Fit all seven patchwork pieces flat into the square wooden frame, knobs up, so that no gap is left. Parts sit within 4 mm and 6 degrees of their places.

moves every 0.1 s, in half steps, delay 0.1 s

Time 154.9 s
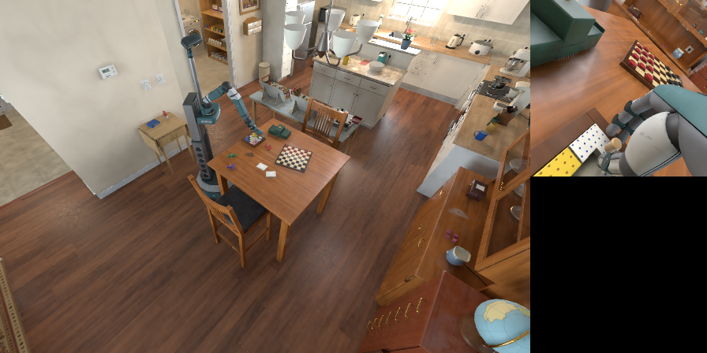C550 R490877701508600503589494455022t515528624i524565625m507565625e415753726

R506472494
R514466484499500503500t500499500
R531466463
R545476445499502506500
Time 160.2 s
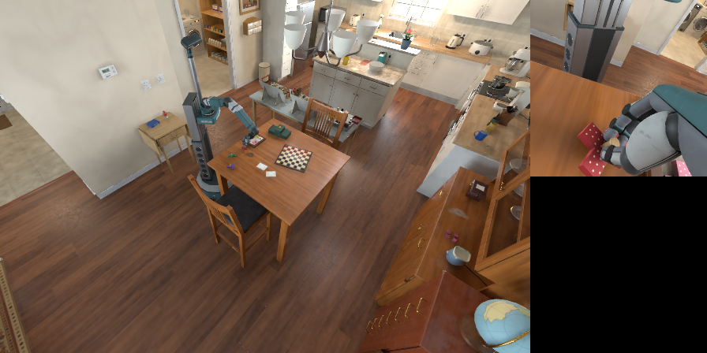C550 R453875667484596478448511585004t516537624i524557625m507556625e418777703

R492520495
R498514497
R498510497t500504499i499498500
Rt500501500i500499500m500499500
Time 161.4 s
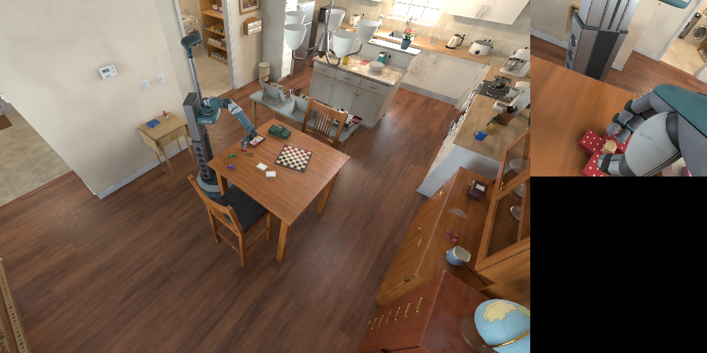C550 R451877666484596479449510585025t515527624i524567625m507567625e418779701

R504490507448572500500
R503494505442586492500
R502498503444588479500
R501500502447590470500
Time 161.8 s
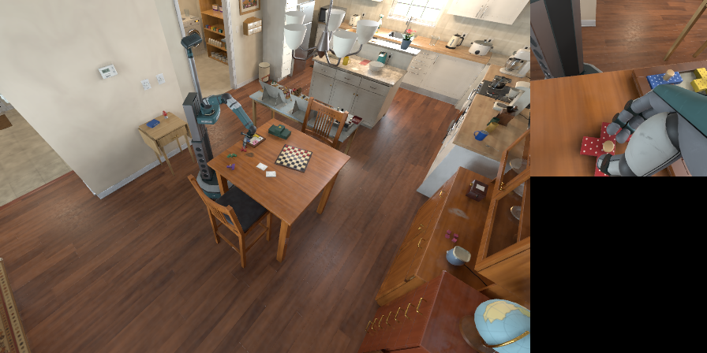C550 R452875666470585457496543590025t515527624i524567625m507567625e415769705

R500498500454592461500
R499498498459592455500
R498498497468590449500
R500498496477590446500
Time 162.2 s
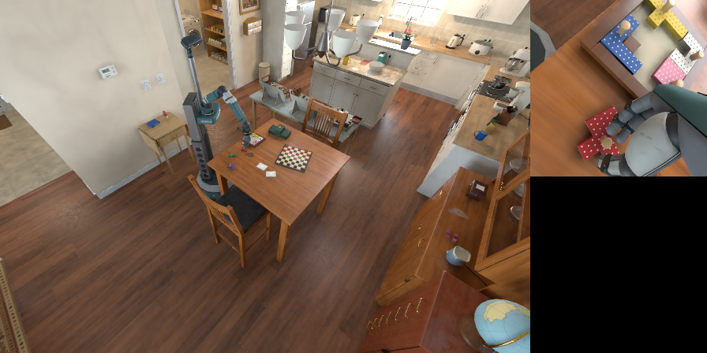C550 R451875666463580454561559553025t515527624i524567625m507567625e407755711

R500496496485590443500
R498496497494592442500
R497496495503592441500
R496496493514592444500
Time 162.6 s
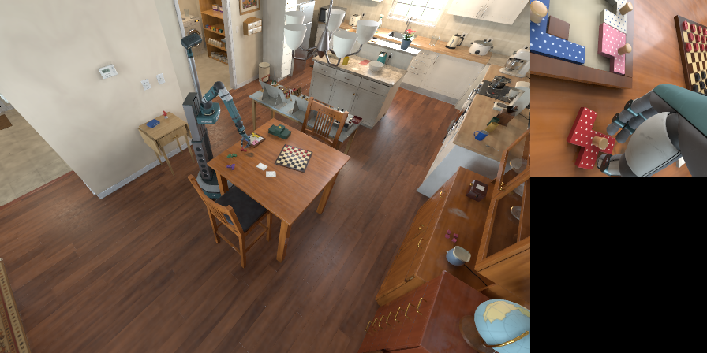C550 R451874666471590469596529494025t515527624i524567625m507567625e400746713

R495496492523590447500
R495498492526580455500
R494500494524566463500
R495500496515538479500
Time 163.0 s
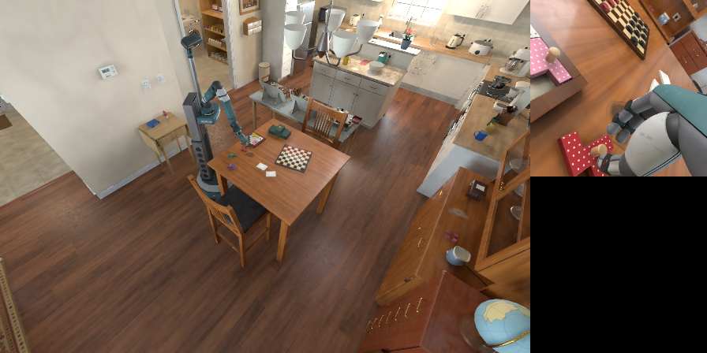C550 R451874665494600495580502440025t515527624i524567625m507567625e397745713

R499500498505514492500
hold
R500502500
hold
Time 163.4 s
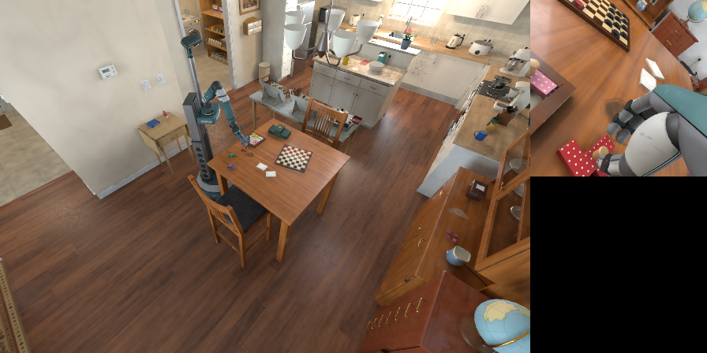C550 R451874665500600500572500431025t515527624i524567625m507567625e396745712

R498510501t500504499i499499500m500499500
R499520503t500503500i500498500m500497500
R499526503t500503500i500499500m500499500
R499524503500500500500t500504500i500498500m500499500
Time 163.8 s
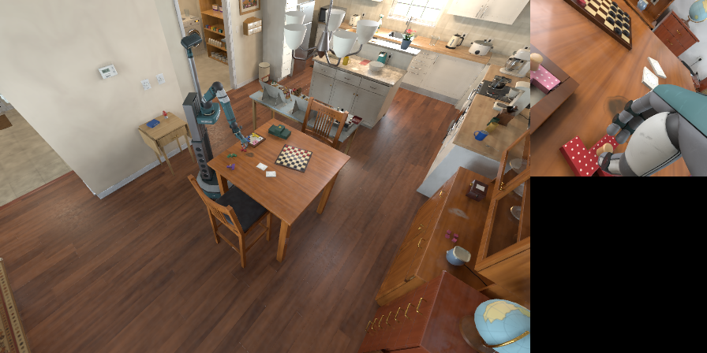C550 R451877666500600500573500431021t515529624i524565625m507565625e397746711

Rt500501500i500499500
R498504501t500503499i499498500m500498500
Rt500498500i500499500m500499500
Rt500503500i500496500m500496500
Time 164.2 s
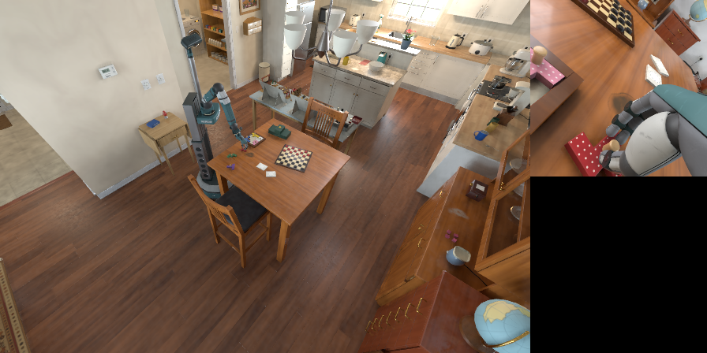C550 R451879666500600500573500431016t515532624i523564625m507564625e399748710

Rt500502501i500496500m500496500
Ri500496500m500496500
Rt500503500i500496500m500496500
Rt500505500i500496500m500496500
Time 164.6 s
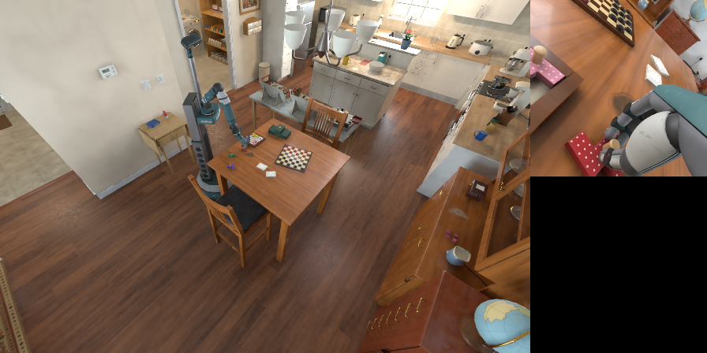C550 R451880666500600500573500431011t516534625i524560625m507560625e399748710

Ri500495500m500496500
Rt499500500i500495500m499500500
Rt500502499i500499500m500499500
Rt500507498i499499499m500498499
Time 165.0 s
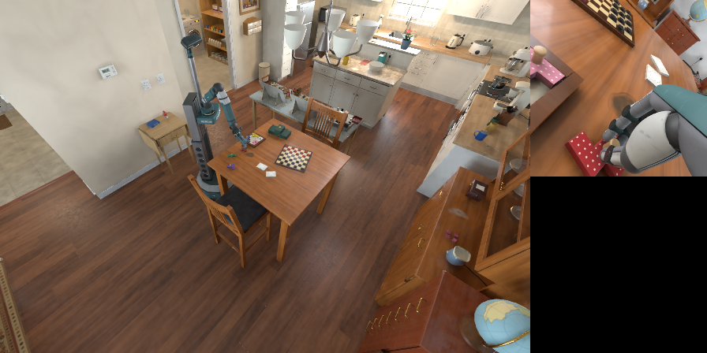C550 R451879666500600500573500431006t515535625i524555626m506558625e399748710

Rt501506498i499500499
R500496500
R500490500t500504499i500498499
R504480510500498500500m500497499
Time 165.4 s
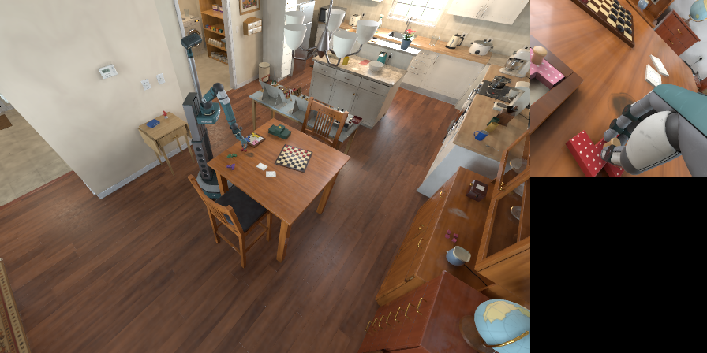C550 R451879666500600500573500431005t516537624i524557625m507558625e399748710

R510468527500494500500
R519460552500488500500
R528458577500484500500
R536464593502480499500
